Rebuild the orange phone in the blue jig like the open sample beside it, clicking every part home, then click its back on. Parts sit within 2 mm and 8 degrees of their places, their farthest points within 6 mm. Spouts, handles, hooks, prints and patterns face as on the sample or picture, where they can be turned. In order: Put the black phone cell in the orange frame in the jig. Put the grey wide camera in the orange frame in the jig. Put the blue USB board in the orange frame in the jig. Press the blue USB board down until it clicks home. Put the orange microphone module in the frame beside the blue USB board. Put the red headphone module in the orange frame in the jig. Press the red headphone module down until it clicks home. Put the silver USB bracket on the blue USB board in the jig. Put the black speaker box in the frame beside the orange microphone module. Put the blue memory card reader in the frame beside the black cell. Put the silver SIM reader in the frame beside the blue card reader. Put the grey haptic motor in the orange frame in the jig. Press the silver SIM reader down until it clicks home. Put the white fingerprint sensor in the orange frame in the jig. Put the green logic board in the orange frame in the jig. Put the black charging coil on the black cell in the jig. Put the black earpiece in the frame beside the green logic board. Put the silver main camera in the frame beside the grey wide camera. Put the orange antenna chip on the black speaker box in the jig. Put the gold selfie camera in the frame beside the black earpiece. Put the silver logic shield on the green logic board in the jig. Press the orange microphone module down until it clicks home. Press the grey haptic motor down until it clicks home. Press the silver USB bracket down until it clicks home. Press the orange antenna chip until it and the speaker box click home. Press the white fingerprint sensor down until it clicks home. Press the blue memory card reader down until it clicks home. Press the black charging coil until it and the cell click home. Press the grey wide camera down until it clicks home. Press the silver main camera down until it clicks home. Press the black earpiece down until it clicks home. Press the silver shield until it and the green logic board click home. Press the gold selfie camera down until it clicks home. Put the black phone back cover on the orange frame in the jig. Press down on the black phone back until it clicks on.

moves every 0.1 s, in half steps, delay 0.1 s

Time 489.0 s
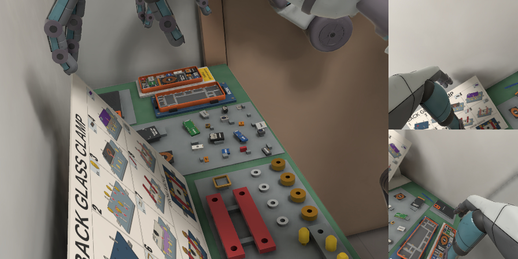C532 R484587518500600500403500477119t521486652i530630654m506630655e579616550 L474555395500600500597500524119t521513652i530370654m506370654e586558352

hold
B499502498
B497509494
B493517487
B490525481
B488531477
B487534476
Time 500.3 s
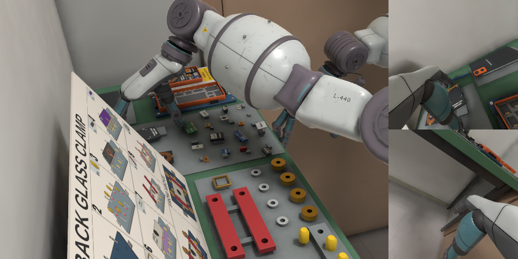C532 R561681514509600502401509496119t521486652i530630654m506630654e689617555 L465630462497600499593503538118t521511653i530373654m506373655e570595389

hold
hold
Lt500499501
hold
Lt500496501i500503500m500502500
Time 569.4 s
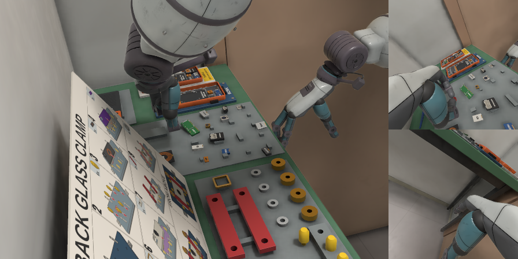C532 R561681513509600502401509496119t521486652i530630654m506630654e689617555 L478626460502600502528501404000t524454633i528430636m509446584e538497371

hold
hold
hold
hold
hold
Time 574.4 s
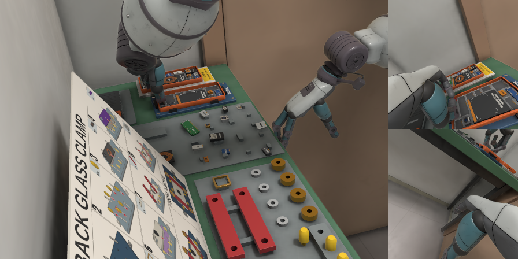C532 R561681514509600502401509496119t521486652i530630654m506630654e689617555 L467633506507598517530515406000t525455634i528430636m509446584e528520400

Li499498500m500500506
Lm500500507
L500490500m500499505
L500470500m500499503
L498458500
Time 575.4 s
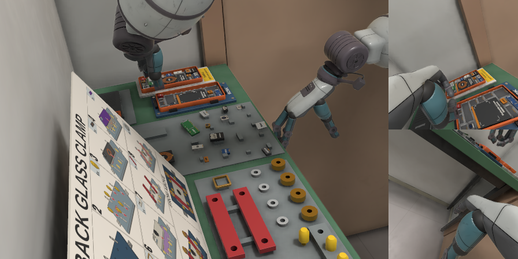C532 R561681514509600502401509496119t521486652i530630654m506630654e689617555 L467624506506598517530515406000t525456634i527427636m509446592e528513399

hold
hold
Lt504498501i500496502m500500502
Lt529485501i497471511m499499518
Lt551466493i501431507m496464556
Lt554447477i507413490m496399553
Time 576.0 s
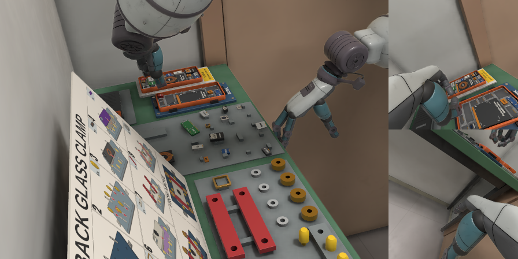C532 R561681514509600502401509496119t521486652i530630654m506630654e689617555 L467624506507598517530515406003t552444636i524398647m508444615e528512399

Lt531438463i510430478m498375518
Lt500444460i510466481m501403484
Lt486465474i506488490m502458477
Lt488485490i503499498m501491493
L500500500t496503506i502508507m500529517
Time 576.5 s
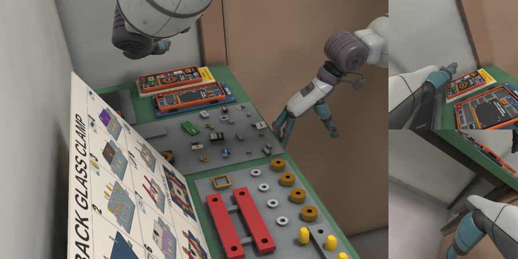C532 R561681514509600502401509496119t521486652i530630654m506630654e689617555 L467624506507598517530515406031t577374592i536329626m506318633e528512399

Lt494514516i503522517m501598516
Lt483523521i503527519m501628468
Lt473524517i503521513m501598434
Lt476517510m501540437
Lt485508503i500509504
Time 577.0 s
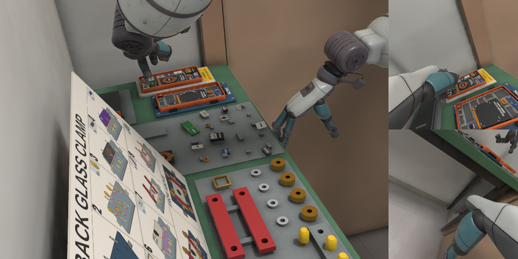C532 R561681514509600502401509496119t521486652i530630654m506630654e689617555 L467624506507598517530515406000t549399616i541357646m507451593e528512399

Lt496504501i499507504m500501491
Lt500503501m500499493
L506500501498488498500i500502501
L516500502495470495500
L522498501492462497500t499500500
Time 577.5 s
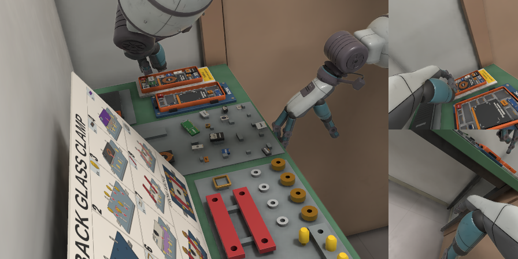C532 R561681514509600502401510496119t521486652i530630654m506630654e689617555 L467624506507598517535514407000t545404617i540364650m508450581e528511399

L518498501494468499500
L512500500496478499500
L510500499496482497500
L508498499496482497500
L508498499496482499500
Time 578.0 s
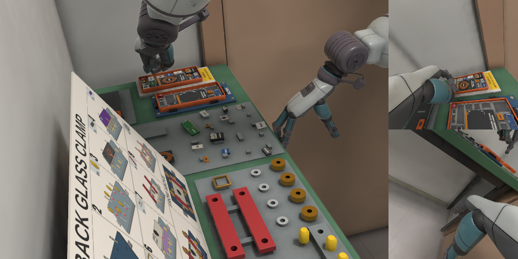C532 R561681514509600502401509496119t521486652i530630654m506630654e689617555 L471624506506599515556509418000t544404617i540364649m508450580e527497406

L512500502496482499500
L512498502496482499500
L510498501496482499500e503468533
L512500502496476499500e502472529
L522500501494458497500e503466537
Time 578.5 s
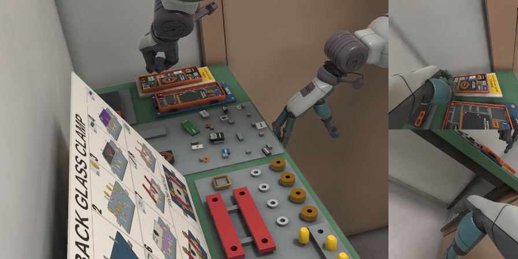C532 R561681514509600502401509496119t521486652i530630654m506630654e689617555 L474623506504599513569507428000t544404617i540364649m508450580e528487414

L532502501490440497500e504466543
L538496503488428498500e504484531
L544498504486420498500e497520510
L548504501486418498500e489560492
L546508501488418500500e486590488
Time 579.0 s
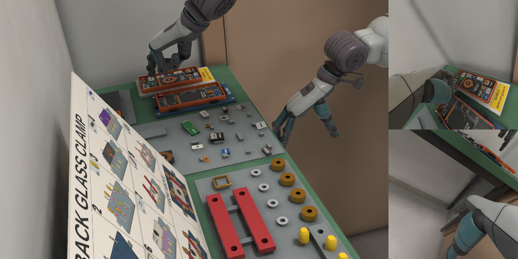C532 R561681514509600502401509496119t521486652i530630654m506630654e689617555 L482623506501600507597500476000t544404617i540364649m508450580e528484419

L534506501490430503500e487596492
L522510503492450503500e492586499
L510510503496470501500e496562501
L499502504498486502500e500530502
hold
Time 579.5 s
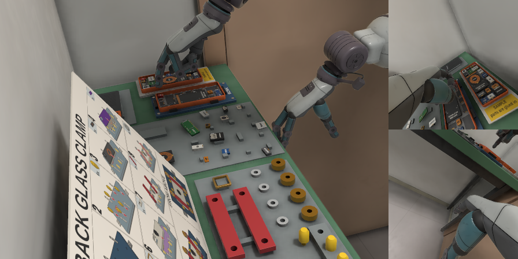C532 R561681514509600502401509496119t521486652i530630654m506630654e689617555 L488625506499600501598501521000t544404617i540364649m508450580e525504417

hold
L500502500
hold
hold
hold
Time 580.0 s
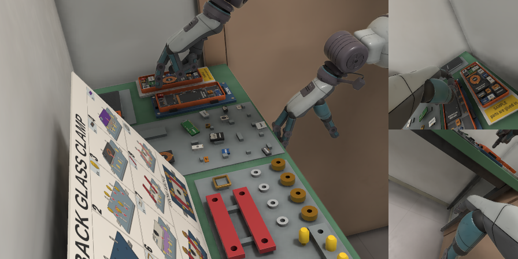C532 R561681514509600502401509496119t521486652i530630654m506630654e689617555 L488625506499600500598501522000t544404617i540364649m508450580e526505417

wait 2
L500502502e499516490
Le500546470
Le504570456
Le507578453
L500498500e513580455
Le514584460
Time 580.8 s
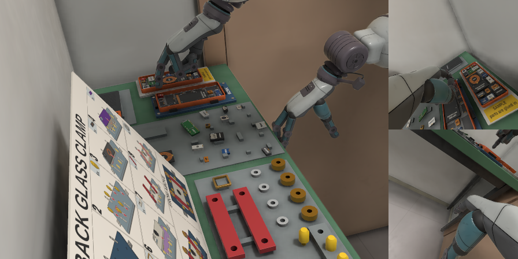C532 R561681514509600502401509496119t521486652i530630654m506630654e689617555 L488625506499600500598501522000t544404617i540364649m508450580e526516411

Le517582464
Le521582469
Le522584473
L500502502e526582477
Le527584482
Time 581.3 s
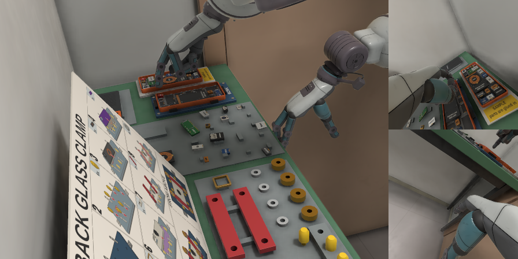C532 R561681514509600502401509496119t521486652i530630654m506630654e689617555 L488625506499600500598501522000t544404617i540364649m508450580e531536402

Le530582486
Le532580488
Le535580493
L502500502e537578497
L502502502500502502500e538578502
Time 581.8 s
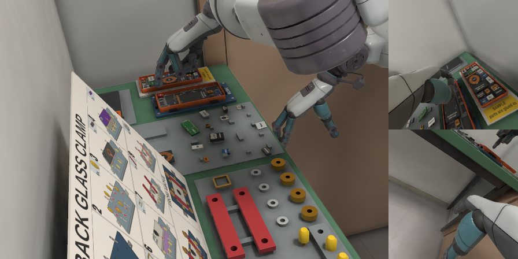C532 R561681514509600502401509496119t521486652i530630654m506630654e689617555 L488625506499600500598501522000t544404617i540364649m508450580e538557399

Le540576504
Le541574508
L500500502e543572512
Le546570517
Le538556516
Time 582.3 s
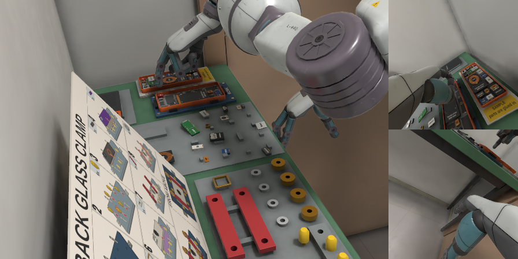C532 R561681514509600502401509496119t521486652i530630654m506630654e689617555 L488625506499600500598501521000t544404617i540364649m508450580e548575401

hold
hold
hold
L499504490500514500500
L497508477500528500500
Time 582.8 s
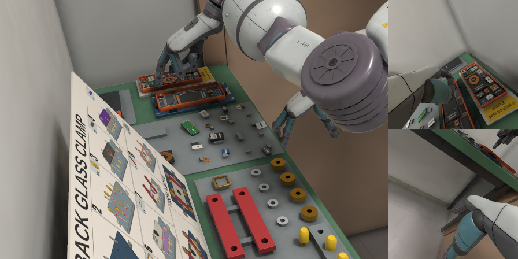C532 R561681514509600502401509496119t521486652i530630654m506630654e689617555 L488625506499600500598501522000t544404617i540364649m508450580e553582403

L495512465500540498500
L493512463502544498500
L495512467502538498500
L497510477502528498500
L499508490500516500500
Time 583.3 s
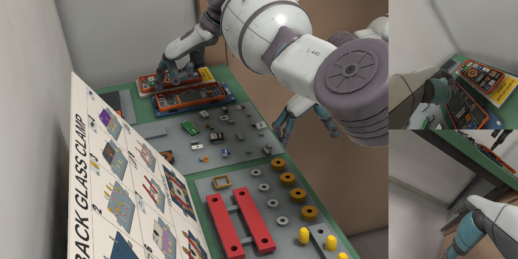C532 R561681513509600502401509496119t521486652i530630654m506630654e689617555 L487628499499600500599501489000t544404617i540364649m508450580e555578386

L501508496500506500500
hold
L502504500502496500500
L504502513500478500500e496510528
L508502527500460500500e493522560
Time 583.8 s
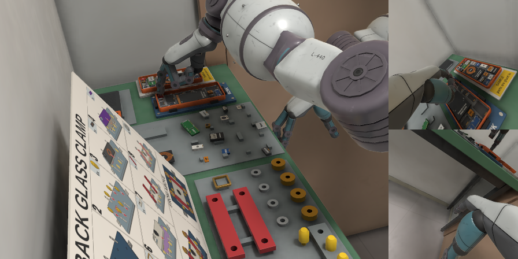C532 R561681514509600502401509496119t521486652i530630654m506630654e689617555 L487629498499600500599501485000t544404617i540364649m508450580e556579385

L508500540500448500500e492528584
L506500539500450500500
L502498527498466500500
hold
L498494500
